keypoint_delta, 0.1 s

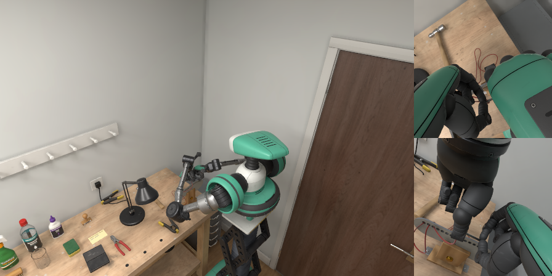R -35 1162 1359, -24 97 -1, -70 -17 69, 0, tips 17 37 106, 20 52 108, 6 45 63, -10 43 56, -22 42 51. L -60 1163 1327, 41 89 -17, 66 -42 -62, 0, tips 17 -38 106, 19 -51 108, 6 -44 70, -10 -41 62, -22 -40 56. Base. Camera 1406, 2 52 85, 100 -3 0

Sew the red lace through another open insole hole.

R500500500t501497500i500503500m500500500r500500500l501500501 L500500500502498497496502503t501494497i502507496m500500500r500500500l500500499 B500500500
